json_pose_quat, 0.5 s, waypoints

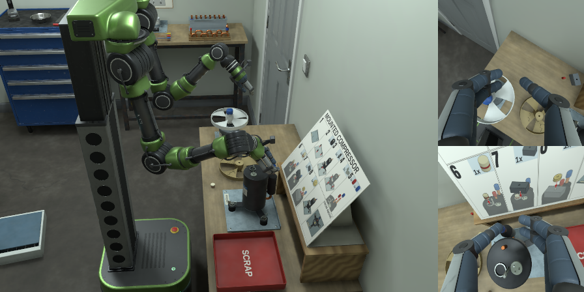R 576 -310 1069, 64 3 -77, -8 -99 -11, 26, tips 0 -22 145, 12 21 147, -12 21 147. L 543 191 1119, 47 24 -85, 46 -89 0, 29, tips 0 23 146, 12 -22 146, -12 -22 147. Base. Camera 284 -1480 2017, 6 81 -59, 100 -7 1
{"right": {"position": [0.576, -0.310, 1.069], "rotation": [0.038, -0.938, 0.057, -0.339], "gripper": 0.026, "thumb": [0.000, -0.022, 0.145], "index": [0.012, 0.021, 0.147], "middle": [-0.012, 0.021, 0.147]}, "left": {"position": [0.543, 0.191, 1.119], "rotation": [0.065, -0.934, -0.229, -0.268], "gripper": 0.029, "thumb": [0.000, 0.023, 0.146], "index": [0.012, -0.022, 0.146], "middle": [-0.012, -0.022, 0.147]}, "base": [0.000, 0.000, 0.000]}

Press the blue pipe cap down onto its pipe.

{"right": {"position": [0.578, -0.308, 1.056], "rotation": [0.037, -0.939, 0.057, -0.337], "middle": [-0.012, 0.022, 0.147]}, "left": {"position": [0.542, 0.192, 1.119], "gripper": 0.028, "thumb": [0.000, 0.024, 0.146], "index": [0.012, -0.023, 0.146]}}
